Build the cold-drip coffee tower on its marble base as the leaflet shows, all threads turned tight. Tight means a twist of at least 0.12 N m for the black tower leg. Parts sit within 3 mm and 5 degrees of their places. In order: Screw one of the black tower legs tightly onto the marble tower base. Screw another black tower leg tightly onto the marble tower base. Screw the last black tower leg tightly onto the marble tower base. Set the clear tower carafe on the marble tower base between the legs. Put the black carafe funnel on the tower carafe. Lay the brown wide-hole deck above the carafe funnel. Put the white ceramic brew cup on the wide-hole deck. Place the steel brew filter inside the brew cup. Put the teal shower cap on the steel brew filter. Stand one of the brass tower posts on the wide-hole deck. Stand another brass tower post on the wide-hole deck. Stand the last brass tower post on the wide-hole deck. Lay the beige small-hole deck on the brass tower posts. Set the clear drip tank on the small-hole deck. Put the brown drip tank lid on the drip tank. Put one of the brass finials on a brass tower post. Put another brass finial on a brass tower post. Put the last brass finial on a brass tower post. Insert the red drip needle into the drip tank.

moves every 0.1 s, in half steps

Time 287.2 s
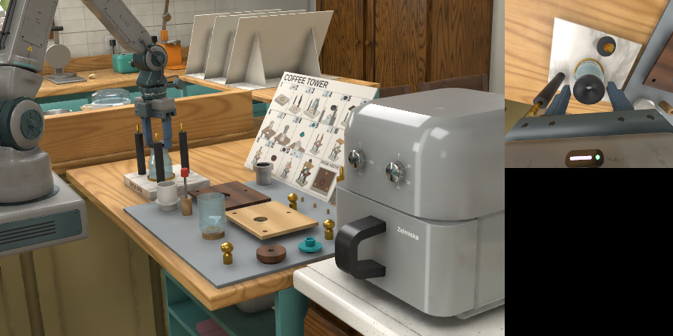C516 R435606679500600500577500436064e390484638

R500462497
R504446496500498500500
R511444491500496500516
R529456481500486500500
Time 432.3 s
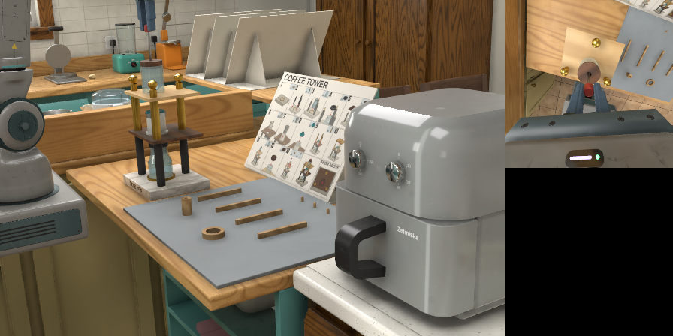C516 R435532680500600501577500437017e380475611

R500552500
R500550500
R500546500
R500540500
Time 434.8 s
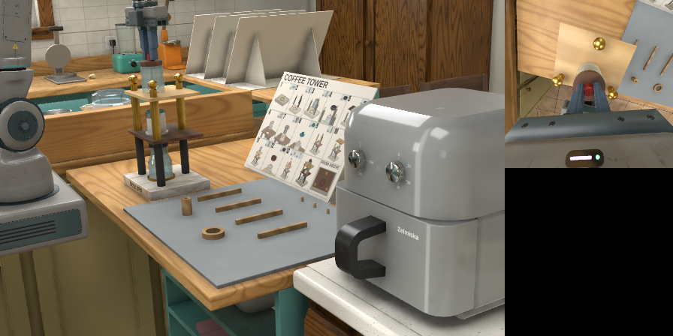C516 R435549680500600501577500436017e380475612

hold
hold
hold
R500500500500500500514
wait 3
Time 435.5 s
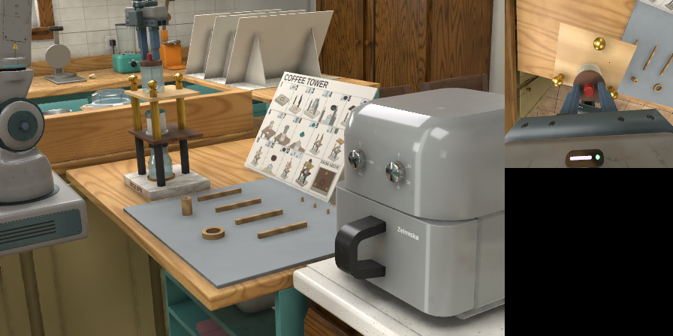C516 R435549680500600501577500436031e380475612

R500490500
R499472499
R496458493
R490456485
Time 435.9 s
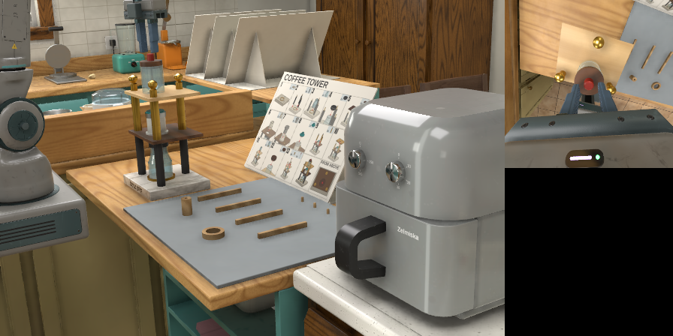C516 R435543680501600501577500436031e379475611

R477466469500500500540
R458478448499500501540
R444484432500500500540
R436486422500500500539
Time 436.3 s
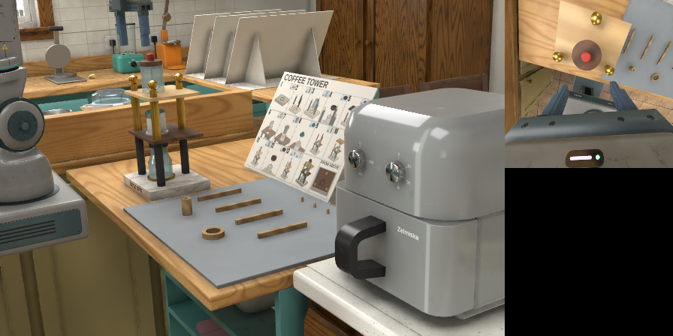C516 R426539669501600501577500437085e371474602

R442488427
R457490444
R474494466
R487498485
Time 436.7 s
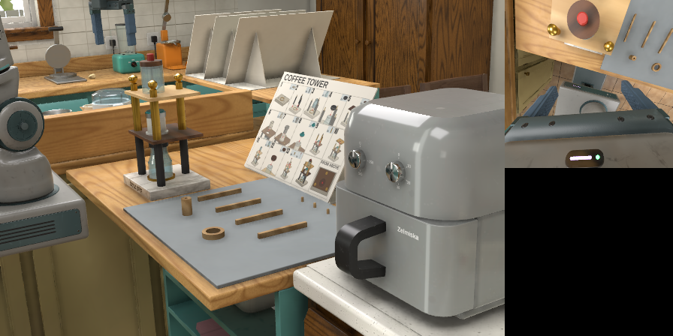C516 R418537659501600501577500437110e360475592

hold
hold
hold
hold
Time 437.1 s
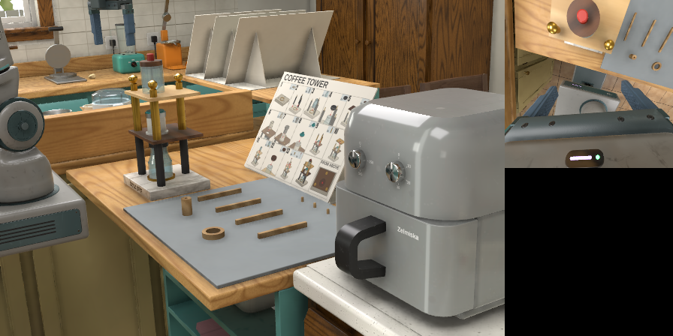C516 R418537659500600501577500437110e360475591

hold
hold
hold
hold
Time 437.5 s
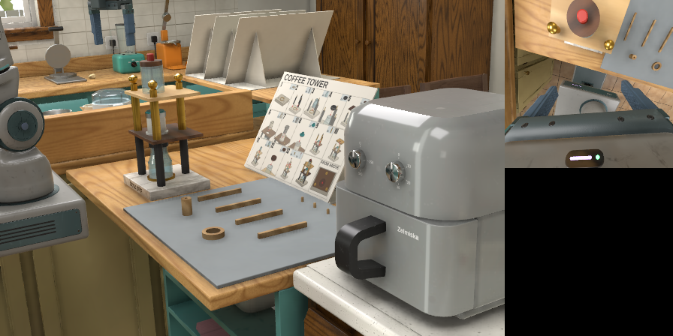C516 R418537659500600501577500437110e360475591

hold
hold
hold
hold
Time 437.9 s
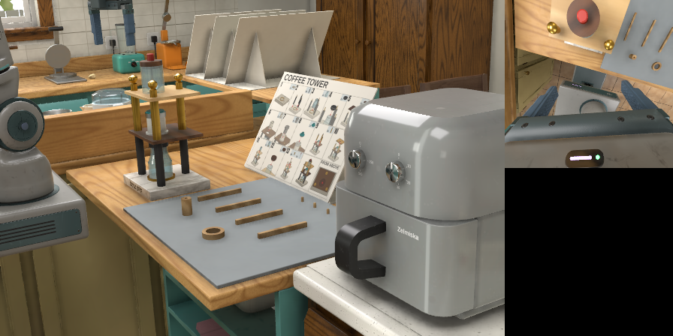C516 R418537659500600501577500437110e360475591

done
